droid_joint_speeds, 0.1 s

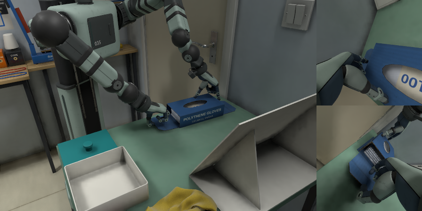R joints 109 33 29 111 -4 9 -82, 461 -93 9, 5 9 -99, 53 84 10, 19, tips 14 17 91, 14 61 93, 5 36 62, -8 34 56. L joints 116 -2 33 86 49 -4 28, 568 118 56, -11 -6 -99, -83 -54 12, 61, tips 11 10 103, 13 -89 104, 5 -37 63, -8 -33 56. Torso joints 714. Base. Camera 894 -732 516, -49 72 -48, 84 55 -4

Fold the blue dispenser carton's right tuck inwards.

[-0.06, 0.18, 0.01, 0.01, -0.33, -0.08, -0.24, 0.95, 0.000, 0.000, 0.000, 0.001, -0.004, -0.010, 0.000, 0.000, 0.000, 0.000, 0.000, 0.000, 0.00, 0.00, 0.00, -0.01, 0.00, 0.00, 0.00, 0.26, 0.013, 0.000, 0.003, 0.000, 0.000, 0.000, 0.000, 0.000, 0.000, 0.000, 0.000, 0.000, 0.000, 0.000, 0.000, 0.00]
